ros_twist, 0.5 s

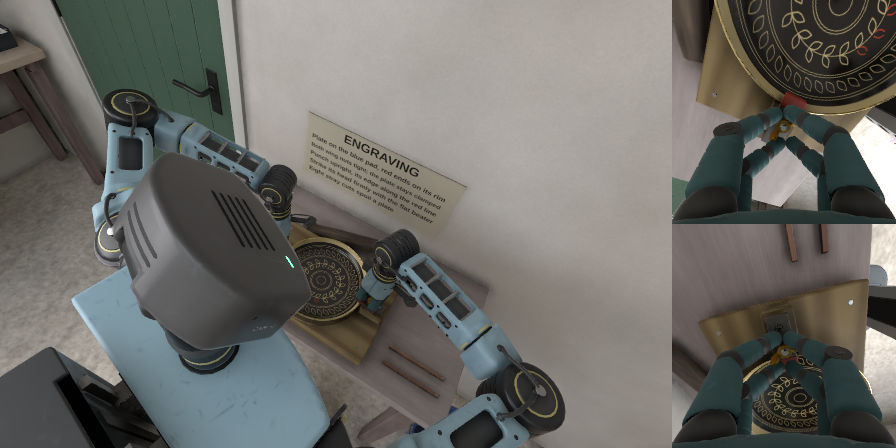R 414 -48 99, 0 0 -100, -100 1 0, 1, tips 18 -10 131, 19 7 130, -19 9 131, -19 -7 130. L 352 226 99, -1 0 -100, -78 -62 1, 0, tips 21 7 130, 19 -10 131, -19 -6 130, -19 10 131. Base. Camera 20 -158 855, 52 34 -79, 68 -72 13

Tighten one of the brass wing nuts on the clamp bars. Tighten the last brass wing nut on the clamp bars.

right_twist: {linear: {x: 0.000, y: 0.000, z: 0.000}, angular: {x: 0.00, y: 0.00, z: 0.00}}
right_gripper: {position: 0.016}
right_thumb: {thumb_x: 0.000, thumb_y: 0.000, thumb_z: 0.000}
right_index: {index_x: 0.000, index_y: 0.006, index_z: 0.000}
right_middle: {middle_x: 0.000, middle_y: 0.000, middle_z: 0.000}
right_ring: {ring_x: 0.000, ring_y: -0.005, ring_z: 0.002}
left_twist: {linear: {x: -0.001, y: 0.002, z: -0.001}, angular: {x: -0.01, y: 0.00, z: -0.17}}
left_gripper: {position: 0.009}
left_thumb: {thumb_x: -0.004, thumb_y: 0.005, thumb_z: 0.000}
left_index: {index_x: 0.000, index_y: 0.000, index_z: 0.000}
left_middle: {middle_x: 0.000, middle_y: -0.009, middle_z: 0.000}
left_ring: {ring_x: 0.000, ring_y: 0.000, ring_z: 0.000}
cmd_vel: {linear: {x: 0.000, y: 0.000}, angular: {z: 0.000}}
